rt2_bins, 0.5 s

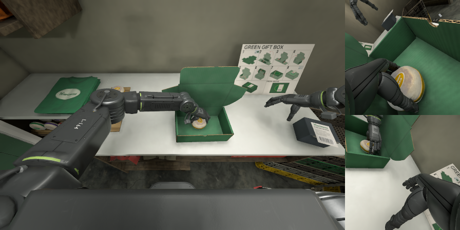R 436 -481 978, 0 0 -100, 80 60 0, 81, tips 13 -10 103, 18 89 104, 4 89 105, -10 90 103, -23 85 87. L 468 -151 840, 7 1 -100, -6 100 0, 78, tips 13 5 104, 18 -86 105, 3 -85 105, -10 -81 102, -23 -80 89. Base. Head 0 55. Camera 125 -3 1400, 57 0 -82, 0 -100 0

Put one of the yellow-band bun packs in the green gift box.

0 128 128 128 128 128 128 1 128 128 128 128 128 128 128 128 128 128 128 128 128 128 128 129 129 128 128 128 128 0 127 133 126 128 124 126 128 124 126 128 123 127 128 124 126 128 128 128 128 128
